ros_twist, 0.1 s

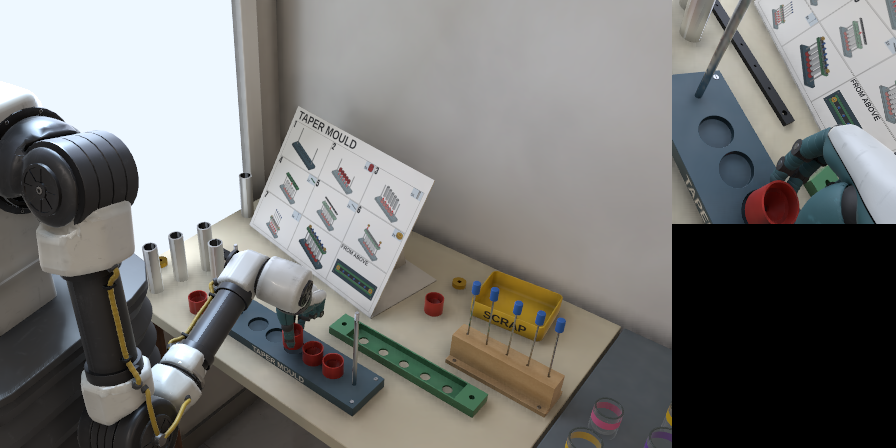R 357 -232 840, 0 0 -100, 94 34 0, 31, tips 15 23 124, 24 69 125, 7 68 125, -10 43 56, -22 42 51. Base. Camera -439 -762 1729, 72 40 -56, 50 -87 1

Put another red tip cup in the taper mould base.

twist: {linear: {x: 0.000, y: 0.000, z: 0.000}, angular: {x: 0.00, y: 0.00, z: 0.00}}
gripper: {position: 0.016}
thumb: {thumb_x: 0.000, thumb_y: 0.000, thumb_z: 0.000}
index: {index_x: 0.000, index_y: 0.000, index_z: 0.000}
middle: {middle_x: 0.000, middle_y: 0.000, middle_z: 0.000}
ring: {ring_x: 0.000, ring_y: 0.000, ring_z: 0.000}
little: {little_x: 0.000, little_y: 0.000, little_z: 0.000}
cmd_vel: {linear: {x: 0.000, y: 0.000}, angular: {z: 0.00}}
